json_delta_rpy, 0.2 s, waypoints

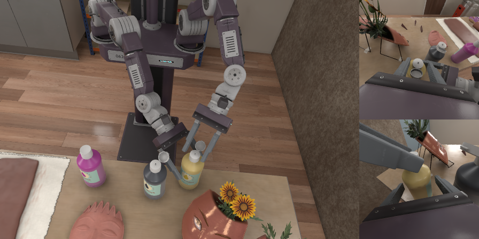R 647 220 91, 65 63 -44, 70 -72 0, 98. L 646 223 177, 65 -36 -67, -48 -88 0, 54. Camera 1074 141 836, -65 3 -76, -6 99 9

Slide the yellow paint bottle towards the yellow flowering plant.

{"right": {"position": {"x": -19.2, "y": -18.3, "z": 16.8}, "rotation": {"roll": 0.0, "pitch": 0.1, "yaw": 0.0}}, "left": {"position": {"x": 6.0, "y": -2.1, "z": -1.9}, "rotation": {"roll": 0.9, "pitch": 1.3, "yaw": 0.5}, "grip": 0.13}}
